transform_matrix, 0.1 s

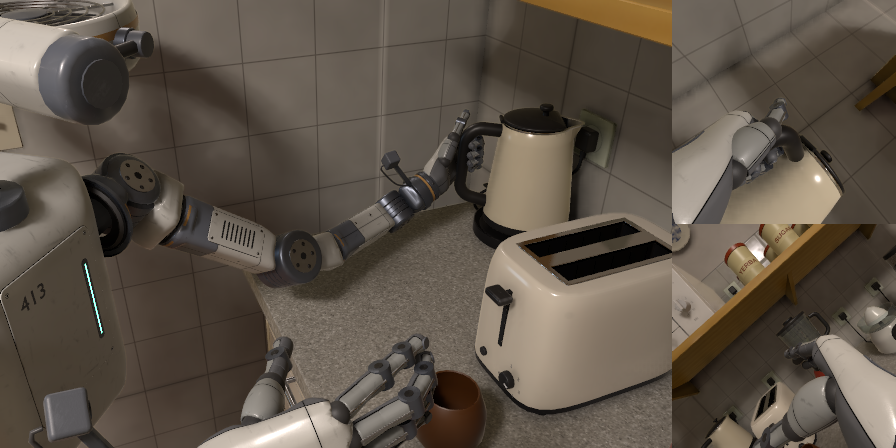R 426 -64 1214, 12 99 1, 95 -11 28, 96, tips 15 -12 123, 21 106 124, 4 106 125, -13 107 122, -28 104 102. L 504 674 1095, 94 10 31, 19 -95 -26, 0, tips 54 -100 78, 22 -47 79, 5 -42 72, -12 -39 68, -29 -44 65. Camera 525 -431 1548, -24 83 -50, 96 27 -1
right matrix: -0.275 0.954 0.116 0.426 0.020 -0.115 0.993 -0.064 0.961 0.276 0.013 1.214; gripper: 0.096; thumb: 0.015 -0.012 0.123; index: 0.021 0.106 0.124; middle: 0.004 0.106 0.125; ring: -0.013 0.107 0.122; little: -0.028 0.104 0.102
left matrix: -0.272 0.187 0.944 0.504 -0.306 -0.947 0.099 0.674 0.912 -0.262 0.314 1.095; gripper: 0.000; thumb: 0.054 -0.100 0.078; index: 0.022 -0.047 0.079; middle: 0.005 -0.042 0.072; ring: -0.012 -0.039 0.068; little: -0.029 -0.044 0.065

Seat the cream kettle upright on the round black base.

right matrix: -0.276 0.954 0.116 0.425 0.018 -0.115 0.993 -0.066 0.961 0.277 0.014 1.215
left matrix: -0.286 0.188 0.940 0.502 -0.319 -0.943 0.091 0.675 0.904 -0.274 0.330 1.091; thumb: 0.055 -0.099 0.078; index: 0.022 -0.046 0.075; middle: 0.005 -0.043 0.068; ring: -0.012 -0.041 0.065
